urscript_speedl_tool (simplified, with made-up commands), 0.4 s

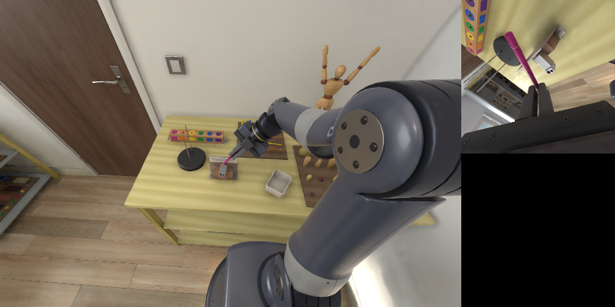R 13 473 394, -59 81 1, 67 50 -55, 6. Base. Head 4 50. Camera 662, 0 77 64, 100 0 0

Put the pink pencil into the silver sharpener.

speedl(in_tool([-0.019, -0.004, 0.010, 0.13, -0.04, -0.86]), a=5)
rq_move(255)
set_base([0.000, 0.000, 0.000])
set_head([0.00, 0.00])
